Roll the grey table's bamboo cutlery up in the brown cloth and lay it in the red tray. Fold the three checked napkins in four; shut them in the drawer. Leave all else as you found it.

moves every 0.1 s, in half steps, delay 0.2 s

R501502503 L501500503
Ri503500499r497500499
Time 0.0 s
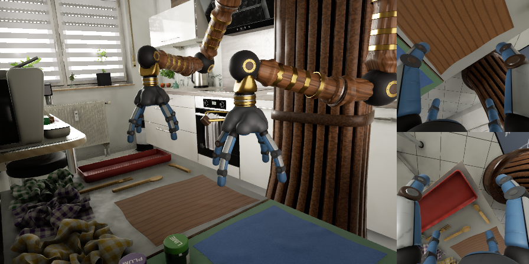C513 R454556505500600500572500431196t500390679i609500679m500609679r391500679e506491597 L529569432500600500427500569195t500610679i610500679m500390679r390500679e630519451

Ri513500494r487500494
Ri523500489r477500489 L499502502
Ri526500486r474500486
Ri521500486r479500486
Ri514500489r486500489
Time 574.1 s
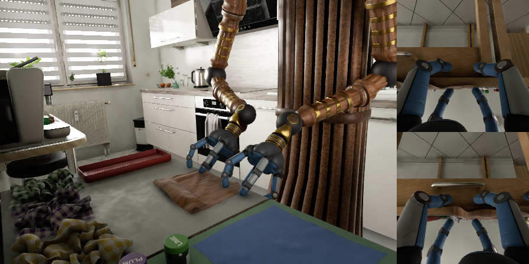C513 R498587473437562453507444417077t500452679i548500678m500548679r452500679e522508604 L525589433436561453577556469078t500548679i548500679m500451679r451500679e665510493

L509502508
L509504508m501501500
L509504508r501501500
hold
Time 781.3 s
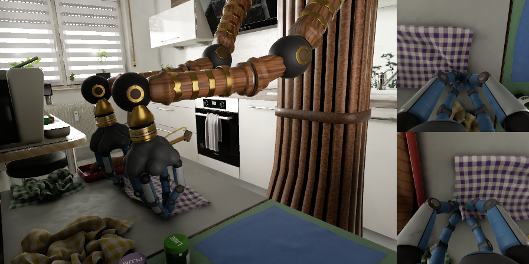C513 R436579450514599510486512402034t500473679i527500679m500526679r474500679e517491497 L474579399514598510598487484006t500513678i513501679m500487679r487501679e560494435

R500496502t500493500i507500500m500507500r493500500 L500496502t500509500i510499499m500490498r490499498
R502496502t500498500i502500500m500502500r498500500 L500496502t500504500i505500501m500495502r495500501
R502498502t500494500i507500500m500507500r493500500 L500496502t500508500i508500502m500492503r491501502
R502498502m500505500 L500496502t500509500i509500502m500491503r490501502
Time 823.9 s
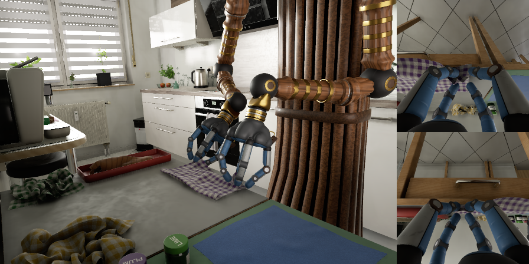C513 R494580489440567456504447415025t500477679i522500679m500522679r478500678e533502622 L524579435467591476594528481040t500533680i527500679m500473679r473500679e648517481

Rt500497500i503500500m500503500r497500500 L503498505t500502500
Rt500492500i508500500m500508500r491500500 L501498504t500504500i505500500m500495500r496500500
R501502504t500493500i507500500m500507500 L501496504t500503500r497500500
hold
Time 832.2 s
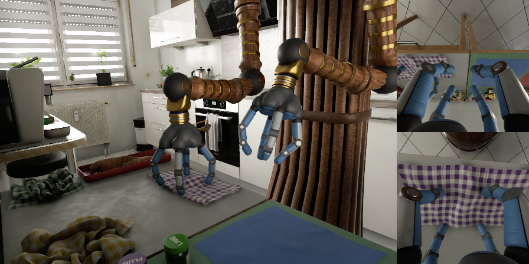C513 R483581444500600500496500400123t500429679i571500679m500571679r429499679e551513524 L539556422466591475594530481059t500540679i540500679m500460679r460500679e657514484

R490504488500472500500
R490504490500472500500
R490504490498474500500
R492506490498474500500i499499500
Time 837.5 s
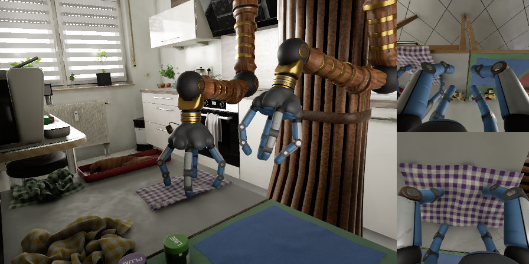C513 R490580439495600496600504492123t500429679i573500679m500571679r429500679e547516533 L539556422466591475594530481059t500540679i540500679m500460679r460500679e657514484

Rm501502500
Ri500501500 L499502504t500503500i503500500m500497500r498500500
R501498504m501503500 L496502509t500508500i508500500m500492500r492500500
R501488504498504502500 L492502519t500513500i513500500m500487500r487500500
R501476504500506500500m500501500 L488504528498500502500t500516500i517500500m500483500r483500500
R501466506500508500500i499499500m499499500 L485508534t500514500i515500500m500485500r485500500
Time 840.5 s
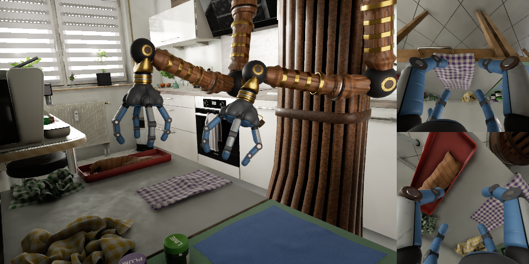C513 R448552473492599495546499411124t500429679i572500679m500573679r429500679e539515532 L517566457461587471592534480104t500562679i562500679m500438679r438500679e649517480

R482496525500516500500 L485510523
R490500516500510500500 L490506516500500502500
R494502511 L496504511
R499500506500502500500
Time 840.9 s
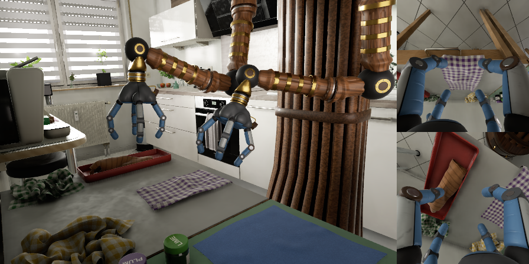C513 R443551479491599494531497405124t500429679i572500679m500573679r429500679e537514531 L512569463460587470592535480104t500562679i562500679m500438679r438500679e645518479

hold
hold
L505504505498500502500
L509506508495500505500
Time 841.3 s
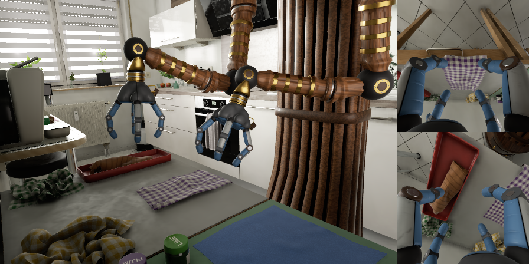C513 R442550480491599494528497404124t500429679i572500679m500572679r429500679e537514530 L512569464460587470591535480104t500562679i562500679m500438679r438500679e644518478

L512508511494500509500
L514510511492500510500
L516514514489500512500
L517518514489500514500
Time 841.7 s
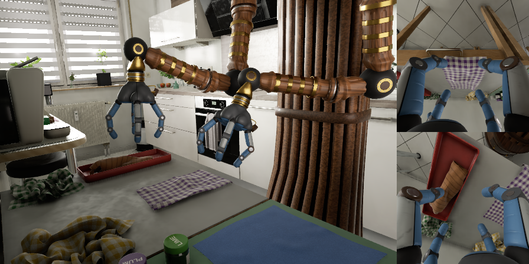C513 R442550480491599494529497404124t500429679i572500679m500572679r429500679e537514530 L513570465457584468590538479104t500562679i562500679m500438679r438500679e648517480

L516522514488500516500
L510522510488500516500
L507524506489500514500
L503528505492500510500
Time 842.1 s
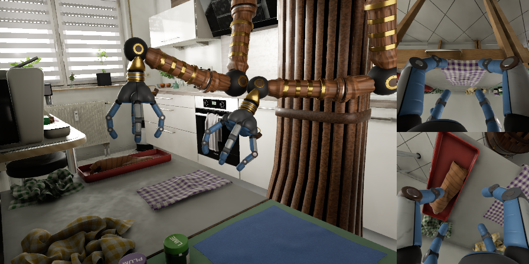C513 R442550480491599494529497404124t500429679i572500679m500572679r429500679e537514530 L516573467448576461586545475104t500562679i562500679m500438679r438500679e656515482

L501534504494502507500
L500538502494502507500
L500538502496500507500
L500534502497500505500
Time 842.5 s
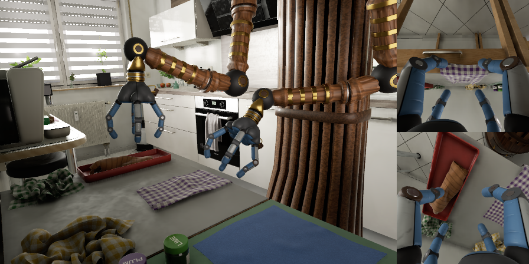C513 R442550480491599494529497404124t500429679i572500679m500572679r429500679e537514530 L517580467442569457581551472104t500562679i562500679m500438679r438500679e660514482

L496526499497500503500
L493518496497500503500
L484508490
L477506485
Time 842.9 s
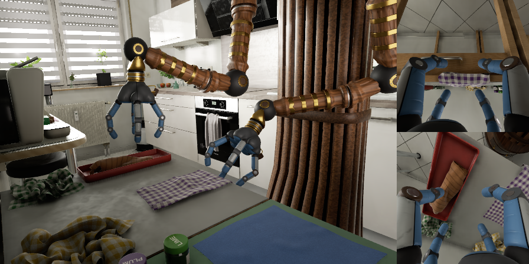C513 R442550480491599494529497404124t500429679i572500679m500573679r429500679e537514530 L516586467439565455579553471104t500562679i562500679m500438679r438500679e659514482

L473502482
L475502482
L479502485
L482500490
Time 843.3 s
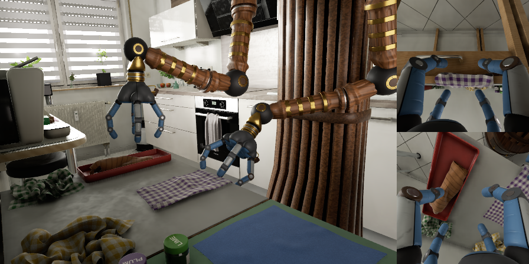C513 R442550480491599494529497404124t500429679i572500679m500572679r429500679e537514530 L511587463439564455579554470104t500562679i562500679m500438679r438500679e655515481

L487500493
L491502496
L496502499
hold
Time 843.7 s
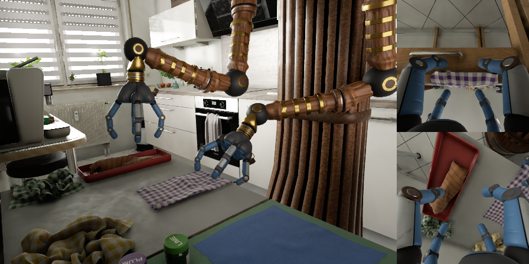C513 R442550480491599494529497404124t500429679i572500679m500573679r429500679e537514530 L507587460439565455579554470104t500562679i562500679m500438679r438500679e651516480

hold
hold
L499498504t500498500i498500500m500502500r502500500
L501494504t500495499i493500499m500507499r508500499
L503494505t500495500i495500500m500505500r505500500
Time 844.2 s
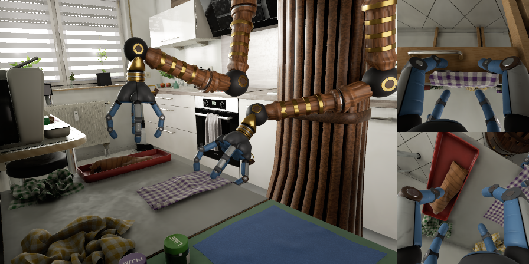C513 R442550480491599494529497404124t500429679i572500679m500572679r429500679e537514530 L507587460439565455579554470104t500562679i562500679m500438679r438500679e651517480

L503496505t500496499i495500499m500505499r505500499
L503498505t500499500i499500500m500501500r501500500
L503498505t500496500i496500500m500504500r504500500
L503496505
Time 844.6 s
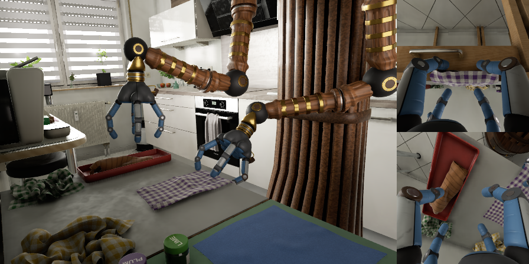C513 R442550480491599494529497404124t500429679i572500679m500572679r429500679e537514530 L507585460439565455579554470093t500557679i556500678m500444678r444500678e651516480

L503496505t500496501i496500501m500504501r504500501
L503496505t500496500i496500500m500504500r504500500
L503496505t500495500i496500500m500504500r505500500
L503496505t500495500i495500500m500505500r505500500
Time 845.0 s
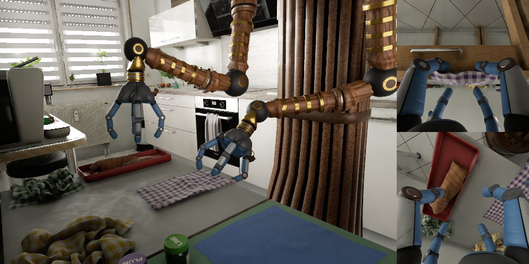C513 R442550480491599494529497404124t500429679i572500679m500572679r429500679e537514530 L507584461439565455579554470086t500553679i553500679m500447679r448500679e652516480

Lt500495500i495500500m500505500r505500500
L501498504t500495500i495500500m500505500r505500500
L503498505t500495500i495500500m500505500r505500500
L505498505t500495500i495500500m500505500r505500500
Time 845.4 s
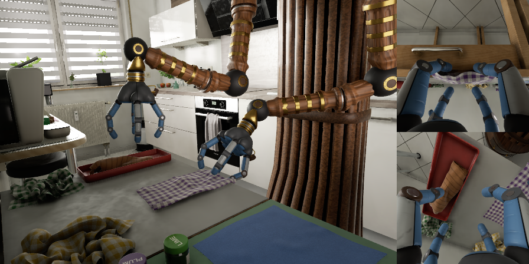C513 R442550480491599494529497404124t500429679i572500679m500573679r429500679e537514530 L508583461439565455579554470074t500547679i547500679m500453679r453500679e653516480

L503498505t500495500i495500500m500505500r505500500
L503498505t500495500i495500500m500505500r505500500
L503498505t500495500i495500500m500505500r505500500
L503500505t500496500i495500500m500505500r505500500
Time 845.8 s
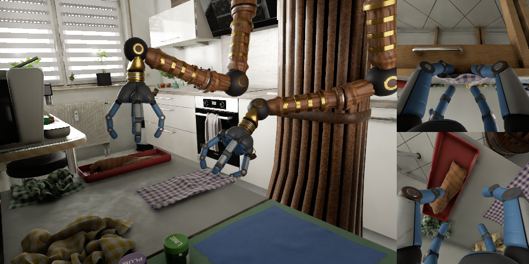C513 R442550480491599494529497404124t500429679i572500679m500573679r429500679e537514530 L509583461439565455579554470062t500540679i541500679m500459679r459500679e654516481

L503500505t500495500i495500500m500505500r505500500
L503498507i495500500m500505500r505500500
L503498507t500497499i496500499m500504499r504500499
L505500505t500493497i489500496m500511496r511500496
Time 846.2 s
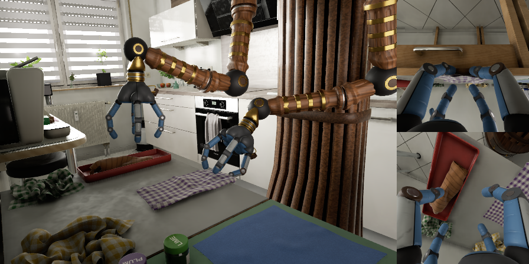C513 R442550480491599494529497404124t500429679i572500679m500572679r429500679e537514530 L509582462439565455579554470050t500534679i536500679m500465679r465500679e654516481

L505500505t500488495i484500493m500516493r517500493
L503500505i485500493m500515493r515500493
L503500505t500493498i490500496m500510496
L505500505t500496499r505500498
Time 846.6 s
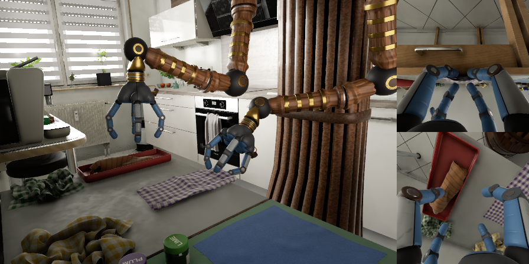C513 R442550480491599494529497404124t500429679i572500679m500573679r429500679e537514530 L510581463439565455579554470030t500526676i525500675m500476675r476500675e655515481

Li497500500m500503500
L503500505t500498500i497500500m500502500r503500500
L503500505t500498500m500503500
L505502505t500497500i497500499r503500500
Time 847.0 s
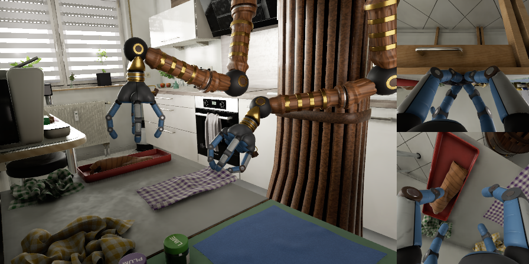C513 R442550480491599494529497404124t500429679i572500679m500572679r429500679e537514530 L511581463439565455579554470013t500518673i515500671m500485671r486500671e656515481

L503502505i497500499m501504499
L503502505t500497499i496500498r503500499
L503502505i495499498m501504498r504500499
L503502507t500497499m501504498
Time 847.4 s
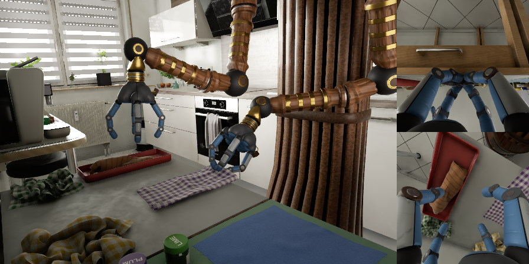C513 R442550480491599494529497404124t500429679i572500679m500572679r429500679e537514530 L511581464439565455579554470009t500516674i514501672m499487672r488500672e657515481

L503502505
L503502505t500497499i495499498m501505498r504500498
L503502505i494499498r505500498
Lt500496499
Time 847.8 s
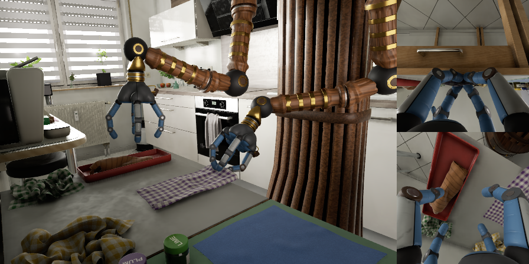C513 R442550480491599494529497404124t500429679i572500679m500572679r429500679e537514530 L512581464439565455579554470008t500515674i514501673m499487673r488500672e657515482

Li494499497m501506497
Lt500496498i493499497r506501497
Lt500495498m501507497
Lr507501497
Li493499496
Lt500495497i492499496m501508496r508501496
L500496502
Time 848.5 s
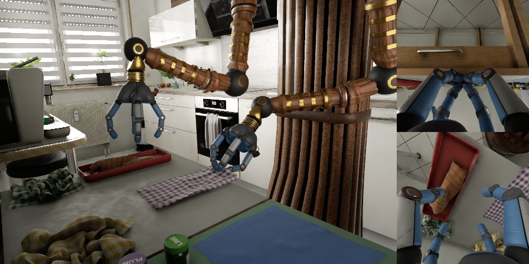C513 R442550480491599494529497404124t500429679i572500679m500572679r429500679e537514530 L512581464439565455579554470007t500514675i513501674m499488674r488499674e657515482

L496488499501500496500t500494497
L493480496503500495500
L489474494505500495500
L488470491506500493500i492498496m501508496r508501496
L484466488506500491500
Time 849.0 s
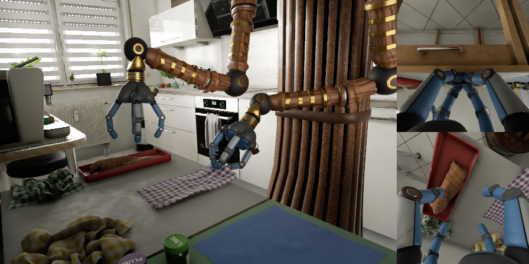C513 R442550480491599494529497404124t500429679i572500679m500572679r429500679e537514530 L512578464440566456580553471006t500514675i513502674m499488674r488499674e656515481

L480466488506500489500
L479466485507498487500t500494497i491498495r509501495
L479468485509498488500m501509495
L477468485509500488500
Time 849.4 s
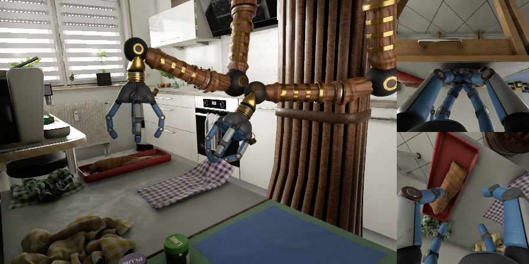C513 R442550480491599494529497404124t500429679i572500679m500572679r429500679e537514530 L508571461444572459583549473006t500514676i513502675m499488674r488499674e652516480

L475472482509500486500
L473472482511500486500
L471476482511500486500
L471478482512500484500
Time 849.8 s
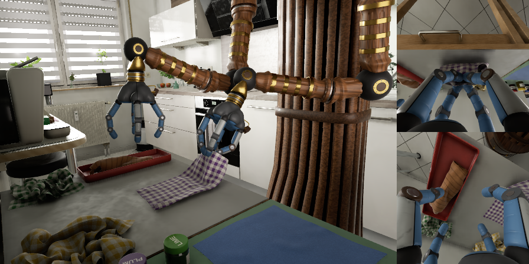C513 R442550480491599494529497404124t500429679i572500679m500573679r429500679e537514530 L503563456453581465588541477006t500514676i512502675m499488674r488499674e638519476

L470480479510500484500
L468482479510500484500
L468486479512500484500
L466490476511500486500
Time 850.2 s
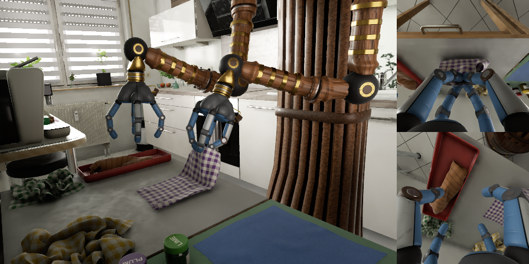C513 R442550480491599494529497404124t500429679i572500679m500573679r429500679e537514531 L497559452462588471592533480006t500514676i512502675m499488674r488499674e626520471

L466494476511500486500
L466496476512500484500
L466498476512500484500
L464500476512500484500
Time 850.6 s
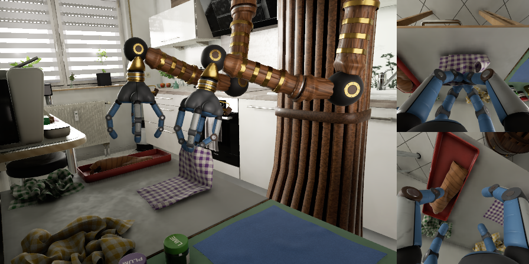C513 R442550480491599494529497404124t500429679i572500679m500573679r429500679e537514531 L489557446474594480596523483006t500514676i512502675m499488674r488499674e606518462

L466502476512500484500
L468506477511500486500
L468512479511500488500
L468516479511500488500
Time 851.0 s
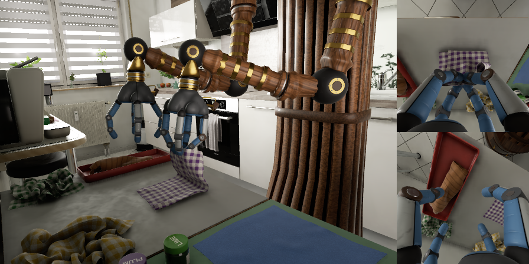C513 R442550480491599494529497404124t500429679i572500679m500573679r429500679e537514531 L481557441486598489598512485006t500514676i512502675m499488674r488499674e592514455

L470518479509500488500
L471520482509500488500
L473524484509500488500
L475526482508500490500
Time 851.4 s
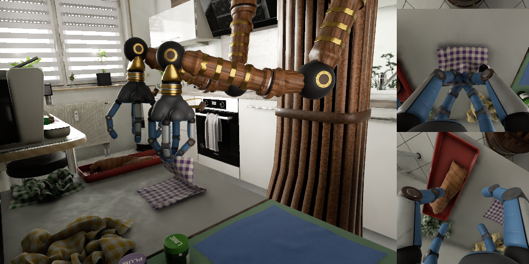C513 R442550480491599494529497404124t500429679i572500679m500572679r429500679e537514531 L475561436495600495599505485006t500514676i512502675m499488674r488499674e582510450

L479524485508500491500
L482522488506500493500
L488518491503500495500
L493512496503500497500
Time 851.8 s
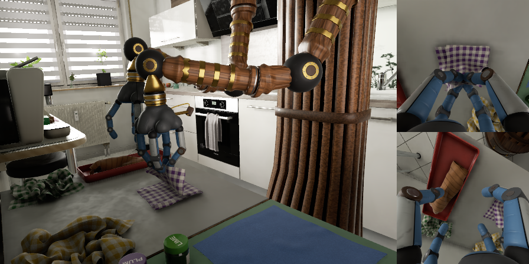C513 R442550480491599494529497404124t500429679i572500679m500573679r429500679e537514531 L470566432504600502599497485006t500514676i512502675m499488674r488499674e571504446

L498506500
hold
hold
hold
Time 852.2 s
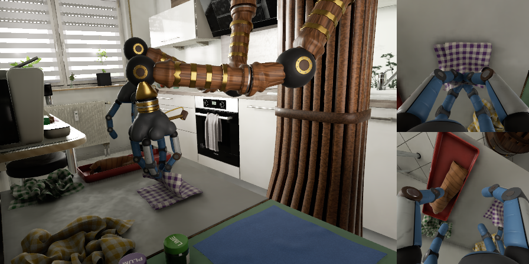C513 R442550480491599494529497404124t500429679i572500679m500573679r429500679e537514531 L468569431507600505599494485006t500514676i512502675m499488674r488499674e567501444

hold
hold
L498504502
L496506501502500498500
L496508499
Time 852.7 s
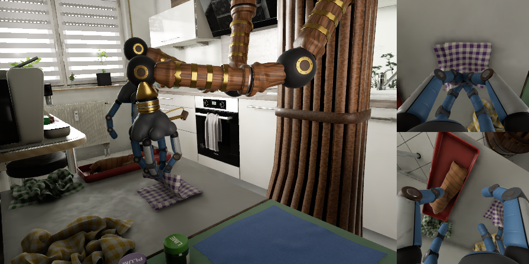C513 R442550480491599494529497404124t500429679i572500679m500572679r429500679e537514531 L468569430507600505599494485006t500514676i512502675m499488674r488499674e567501444

L495510497500500498500
L493512496500500498500
L491514496503500497500
L493516496
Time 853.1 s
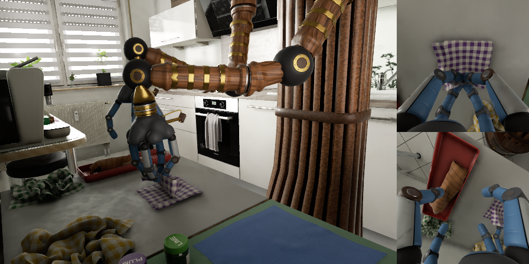C513 R442550480491599494529497404124t500429679i572500679m500572679r429500679e537514531 L466571429509599506599492485006t500514676i512502675m499488674r488499674e565500444

L491516496502500498500
L491516496502500498500
L493514496502500498500
L495512497500500498500
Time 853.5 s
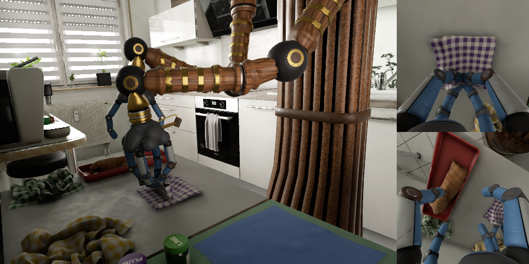C513 R442550480491599494529497404124t500429679i572500679m500573679r429500679e537514531 L464575428511599508598490485006t500514676i512502675m499488674r488499674e561496442

L497512497
L496510499
L498506500500500500500
L500502500
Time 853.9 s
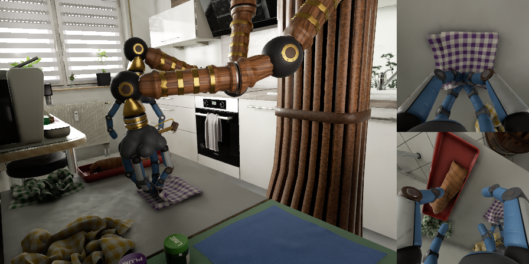C513 R442550480491599494529497404124t500429679i572500679m500572679r429500679e537514531 L463578427512599509598489485006t500514676i512502675m499488674r488499674e557493441

hold
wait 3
L502498502
L500498502t500497499i495498498m501504498r504501498
L500496502t500505501i505498502m501495502r494501502
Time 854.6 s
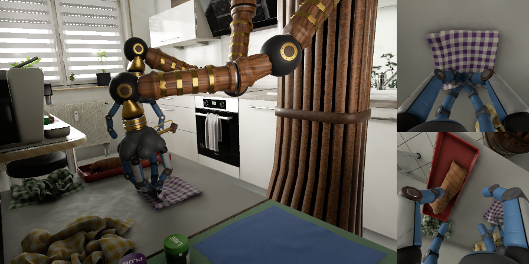C513 R442550480491599494529497404124t500429679i572500679m500572679r429500679e537514531 L462578426512599509598489485006t500514676i512502675m499488674r488499674e556492441

Lt500508503i509498504m501490504r490501504
L500498502t500514503i515499504m501485504r484501504
L500498500t500506502i508500503m501492503r492501503
L500496500t500507500i508500501m501492501r492500501
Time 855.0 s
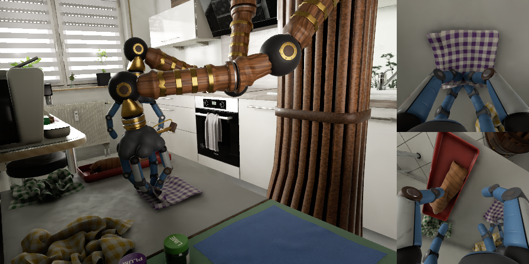C513 R442550480491599494529497404124t500429679i572500679m500572679r429500679e537514531 L462578426512599509598489485018t500520678i518500677m499482677r482499677e556492441

L500496502t500502500i503500500m500497500r498500500
L500496502t500506500i507500500m500493500r493500500
L502496502t500502500i503500500m500498500r497500500
L500496500t500506500i507500500m500494500r493500500
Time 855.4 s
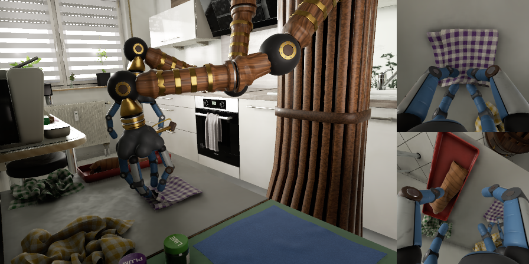C513 R442550480491599494529497404124t500429679i572500679m500573679r429500679e537514531 L461577426512599509598489485035t500527679i527500679m500473679r473500679e555492441

Lt500502500i502500500m500498500r498500500
L500496502t500506500i506500500m500493500r494500500
Lt500502500i502500500m500497500r498500500
L500496502t500507500i507500500m500493500r493500500
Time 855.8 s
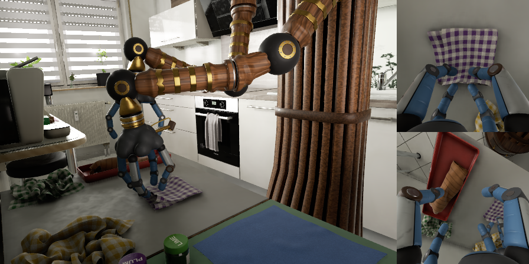C513 R442550480491599494529497404124t500429679i572500679m500573679r429500679e537514531 L461577426512599509598489485045t500533679i533500679m500468679r467500679e555491441

Lt500505500i505500500
hold
L502500502
hold
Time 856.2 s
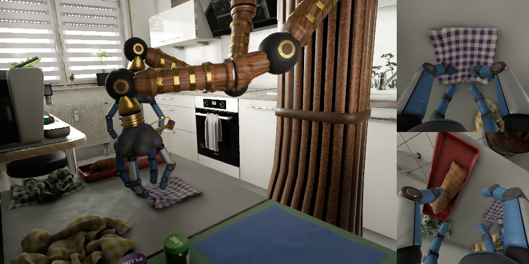C513 R442550480491599494529497404124t500429679i572500679m500572679r429500679e537514531 L460576425512599509598489485059t500540679i539500679m500461679r461500679e555491441

hold
L503494503t500503500i503500500m500497500r497500500
L503488503498502502500t500508500i509500500m500492500r492500500
L502484502497502505500t500513500i514500500m500487500r487500500
L502480502497500505500t500516500i517500500m500483500r484500500
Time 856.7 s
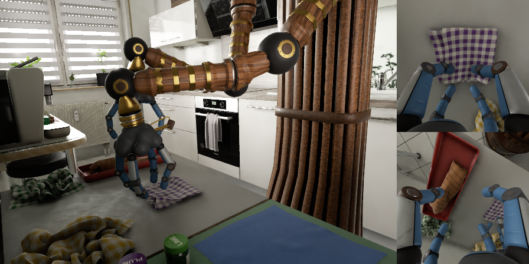C513 R442550480491599494529497404124t500429679i572500679m500572679r429500679e537514531 L460575425512599509598489485062t500541679i540500679m500459679r459500679e555491441

L502476502495500505500t500514500i514500500m500485500r485500500
L502474502494500507500i509500500
L505478503494500507500
L509480506495500505500
